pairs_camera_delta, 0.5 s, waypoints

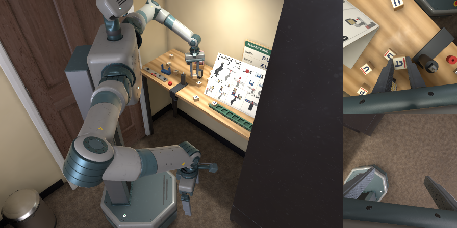R 81 320 1046, 12 72 68, -27 68 -68, 128. L 166 -282 1922, 5 77 64, -99 10 -4, 31. Base. Camera 1249, -4 -71 -70

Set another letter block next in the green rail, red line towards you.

R: position x=+1 y=+1 z=+0 rotation rx=+0.1 ry=+0.0 rz=+0.0 | L: position x=+89 y=+127 z=-151 rotation rx=-1.4 ry=-20.4 rz=-19.8 grip=-31 | base forward=+0 left=+0 turn_left=+0.0
